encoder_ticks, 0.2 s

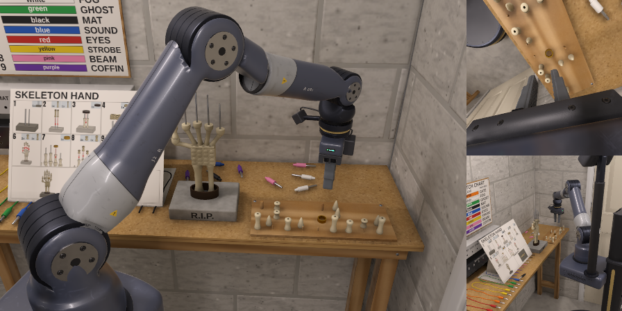R joints 38 50 58 -1 71 -128, 509 -353 139, 0 -1 -100, 100 1 0, 25. Torso joints 508. Base. Camera -329 -404 674, 82 28 -50, 31 -95 -1
2480,2619,2713,2042,2858,589,25,508,0,0,2048

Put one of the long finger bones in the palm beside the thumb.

2507,2662,2721,2048,2806,566,25,508,0,0,2048
